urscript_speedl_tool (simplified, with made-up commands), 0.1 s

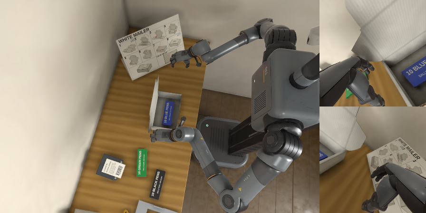R 121 1178 688, 0 100 0, -99 0 16, 70, tips 17 4 124, 28 90 125, 6 90 125, -16 90 121. L 9 1201 240, 0 100 1, 99 0 -10, 79, tips 17 1 124, 28 -94 125, 6 -94 125, -17 -95 121. Base. Camera 1309, -1 94 33, 100 1 0

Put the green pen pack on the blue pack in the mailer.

right: speedl(in_tool([0.000, 0.000, 0.000, 0.00, 0.00, 0.00]), a=5)
right: rq_move(70)
right: set_thumb([0.000, 0.000, 0.000])
right: set_index([0.000, 0.000, 0.000])
right: set_middle([0.000, 0.000, 0.000])
right: set_ring([0.000, 0.000, 0.000])
left: speedl(in_tool([-0.281, -0.035, 0.011, 0.01, 0.02, -0.11]), a=5)
left: rq_move(45)
left: set_thumb([0.000, 0.000, 0.000])
left: set_index([0.000, 0.000, 0.000])
left: set_middle([0.000, 0.000, 0.000])
left: set_ring([0.000, 0.000, 0.000])
set_base([0.000, 0.000, 0.00])
